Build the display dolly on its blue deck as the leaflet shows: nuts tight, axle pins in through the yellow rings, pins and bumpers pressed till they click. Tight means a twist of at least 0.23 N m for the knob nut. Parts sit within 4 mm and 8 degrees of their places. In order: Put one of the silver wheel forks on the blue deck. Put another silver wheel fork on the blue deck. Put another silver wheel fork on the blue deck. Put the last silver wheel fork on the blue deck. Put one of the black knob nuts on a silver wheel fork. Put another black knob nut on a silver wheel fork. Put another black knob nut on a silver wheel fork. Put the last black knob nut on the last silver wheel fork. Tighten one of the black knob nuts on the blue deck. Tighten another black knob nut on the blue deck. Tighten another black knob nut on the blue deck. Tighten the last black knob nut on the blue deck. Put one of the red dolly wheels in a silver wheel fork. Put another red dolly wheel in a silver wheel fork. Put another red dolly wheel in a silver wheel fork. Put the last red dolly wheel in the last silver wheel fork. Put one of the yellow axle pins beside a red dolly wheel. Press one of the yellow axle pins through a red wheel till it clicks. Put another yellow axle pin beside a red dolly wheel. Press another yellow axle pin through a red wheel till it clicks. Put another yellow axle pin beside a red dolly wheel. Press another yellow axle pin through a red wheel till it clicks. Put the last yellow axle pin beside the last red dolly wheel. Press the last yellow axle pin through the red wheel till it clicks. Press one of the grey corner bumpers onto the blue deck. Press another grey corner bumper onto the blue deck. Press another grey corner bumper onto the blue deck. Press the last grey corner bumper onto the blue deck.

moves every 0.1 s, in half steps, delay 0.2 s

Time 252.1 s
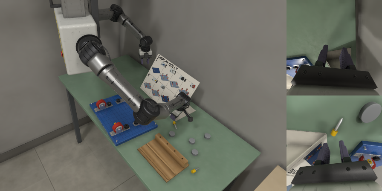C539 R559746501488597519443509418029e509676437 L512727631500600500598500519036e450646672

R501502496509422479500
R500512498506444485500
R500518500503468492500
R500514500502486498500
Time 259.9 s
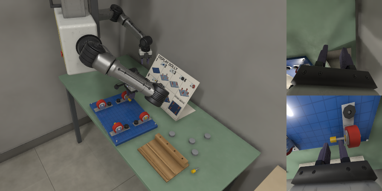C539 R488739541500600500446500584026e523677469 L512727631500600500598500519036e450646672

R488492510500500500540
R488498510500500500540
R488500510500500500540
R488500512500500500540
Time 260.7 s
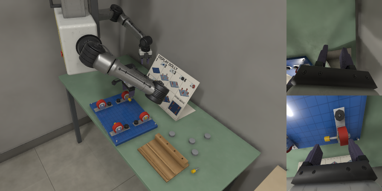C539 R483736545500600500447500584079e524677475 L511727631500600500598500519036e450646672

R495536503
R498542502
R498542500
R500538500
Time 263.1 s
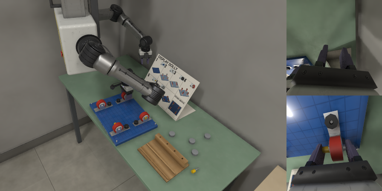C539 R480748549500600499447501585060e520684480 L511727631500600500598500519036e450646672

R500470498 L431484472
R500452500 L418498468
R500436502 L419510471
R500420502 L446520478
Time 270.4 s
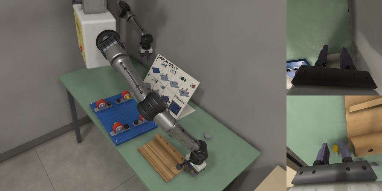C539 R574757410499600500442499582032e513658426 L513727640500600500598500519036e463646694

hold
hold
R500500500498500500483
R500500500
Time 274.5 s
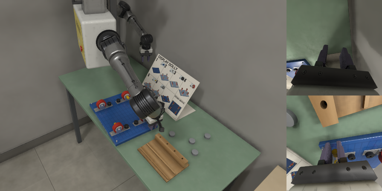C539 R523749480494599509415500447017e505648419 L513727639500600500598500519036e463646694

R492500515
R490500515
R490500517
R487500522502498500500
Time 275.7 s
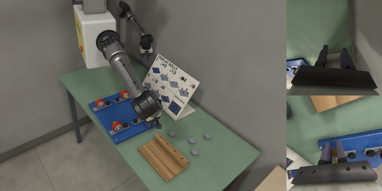C539 R520749485494599509415500447016e507650420 L513727639500600500598500519036e463646694

R495500503500500500514
hold
hold
hold
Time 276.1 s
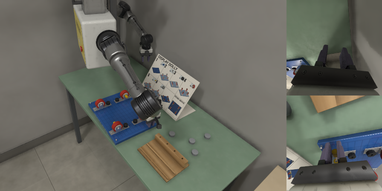C539 R520749485495599509415500447016e506650420 L513727639500600500598500519036e463646694

hold
R502500498
R500492500500500500540
R500478500500500500540
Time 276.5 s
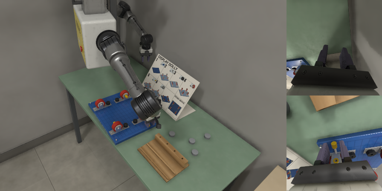C539 R519749485494599509415500447030e507651420 L513727639500600500598500519036e463646694

R500458500500498500540
R500440500500494500540
R497444506500474500537
R492466513496442497500
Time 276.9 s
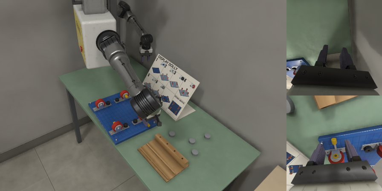C539 R519742485494599509416500446062e506647419 L513727639500600500598500519036e463646694

R487486518497418495500
R485496520497408495500
R487500520497406494500
R487500520499406494500
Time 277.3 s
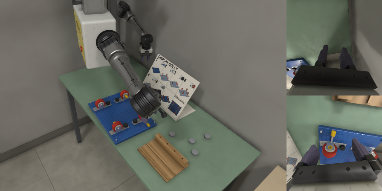C539 R517736488493600504449500414094e506645418 L513727640500600500598500519036e463646694

R489500521499406494500
R489500521501408492500
R489508521501420494500
R490522515501440496500e512520512
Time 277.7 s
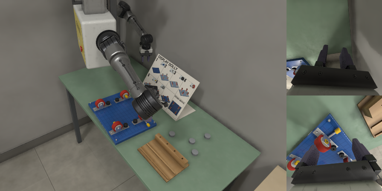C539 R515736492497600500517500401094e508650421 L513727639500600500598500519036e463646694

R495536509502462498500
R499544504
R498546500
R500538500
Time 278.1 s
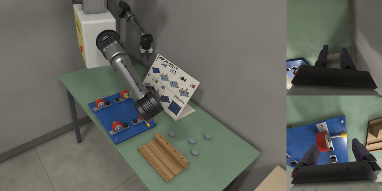C539 R513741495500600500554500416094e510655423 L513727640500600500598500519036e463646694

R498536500498500498481
R495536503
R493534507490502497472
R493534509
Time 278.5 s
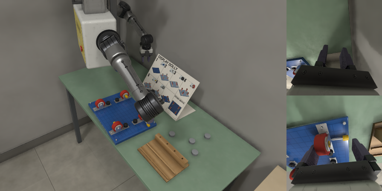C539 R513744495498600505554505416093e510657424 L513727639500600500598500519036e463646694

R495534505489502494460
R495534503487502492460
R500534498487502492460
R505534491487502492460
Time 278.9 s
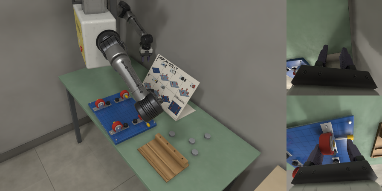C539 R511744499497600506554507416063e510658424 L513727639500600500598500519036e463646694

R508534485485502492460
R513536478485502492460
R514536476487502492467
R498500500500500500500
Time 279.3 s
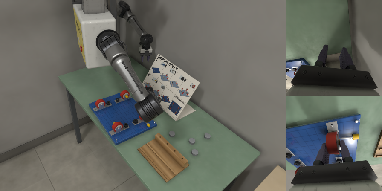C539 R510744501497600506554506416031e511660425 L513727640500600500598500519036e463646694

R496500501 L498500502
hold
R500504498496500497507
hold
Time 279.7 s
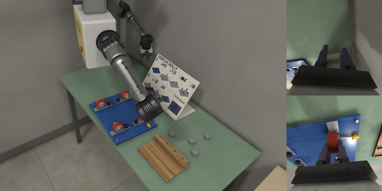C539 R510743500497600507554507416023e511659425 L513727639500600500598500519036e463646694

R500504498500502500500
hold
R501504496 L500502498
hold
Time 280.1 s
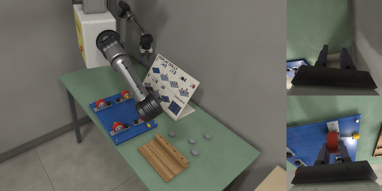C539 R510743501497600506554506416030e511660425 L513727640500600500598500519036e463646694

hold
hold
hold
hold
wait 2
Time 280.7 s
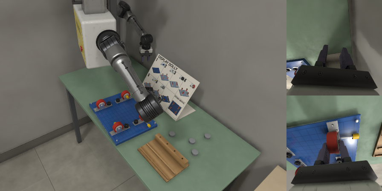C539 R510743501497600506554506416030e511659425 L513727640500600500598500519036e463646694

hold
hold
hold
hold
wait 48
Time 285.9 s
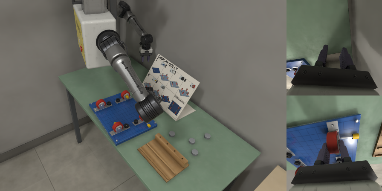C539 R510743501497600506554506416030e511660425 L513727640500600500598500519036e463646694

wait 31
R500504498500500500508
hold
hold
hold
hold
hold
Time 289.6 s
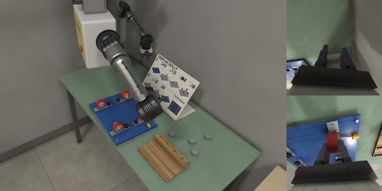C539 R510743501498600506554506416030e511660425 L513727640500600500598500519036e463646694

R500492498498500500500
R500476498496500499500
R500464498494500497500
R500460498492500497500
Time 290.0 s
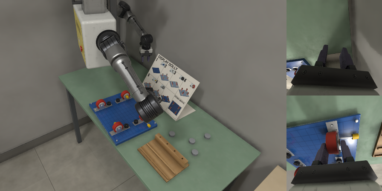C539 R510743500498600505554506416038e511660425 L513727639500600500598500519036e463646694

R500466500492500497500
R502482500
hold
hold
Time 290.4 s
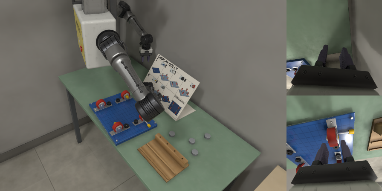C539 R510736500500600500554500416038e511657425 L513727639500600500598500519036e463646694

hold
R503500496500514500494
R507500491500532500500
R513500480500556500500
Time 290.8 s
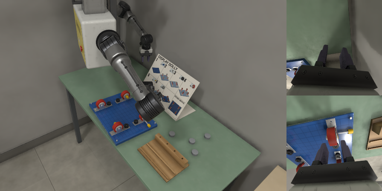C539 R510735500500600500554500416038e511657425 L513727640500600500598500519036e463646694

R518500472500578500500
R523500467500594500500
R523502465500602500500
R523504463500604500500
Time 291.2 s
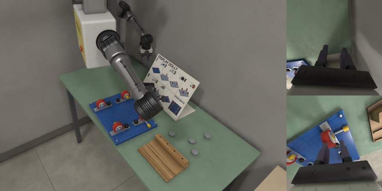C539 R513735496500600500518500402032e509654422 L513727640500600500598500519036e463646694

R523508465500602498500
R523524467500594498500
R520542473500580500500
R512546484500552500500
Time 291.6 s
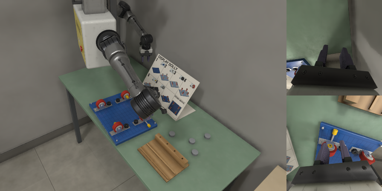C539 R518736488500600500445500416032e506648419 L513727639500600500598500519036e463646694

R505540495500524500500
R500522498
R500506500
hold
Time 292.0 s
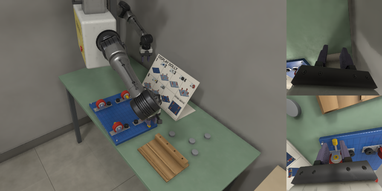C539 R521746484500600500416500446032e506651420 L513727640500600500598500519036e463646694

R500500500
R500502500500500500500
R500512500500504500500
R498522500500506500500
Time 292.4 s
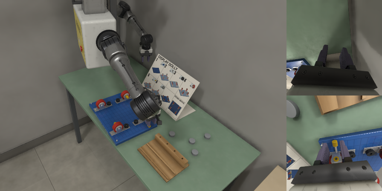C539 R521746484500600500416500446032e506651420 L513727640500600500598500519036e463646694

R498532500500506500500e507518509
R500536500e510520512
R502532500e505520509
R500526500
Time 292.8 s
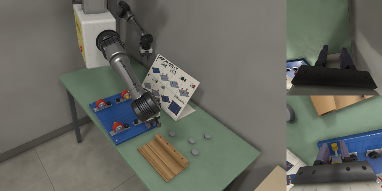C539 R521751484500600500414500449032e507654421 L513727640500600500598500519036e463646694

R498516498
hold
R500500500
R500500500500502500484
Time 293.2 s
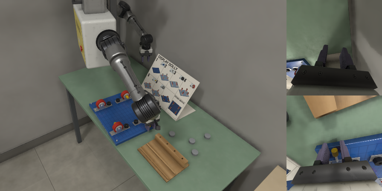C539 R521756484500600500414500449032e507657422 L513727640500600500598500519036e463646694

hold
R500500500500500500500
hold
hold
R500500500500500500497
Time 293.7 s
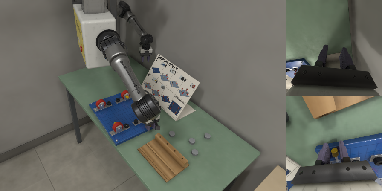C539 R521756484500600500414500450023e507657422 L513727639500600500598500519036e463646694

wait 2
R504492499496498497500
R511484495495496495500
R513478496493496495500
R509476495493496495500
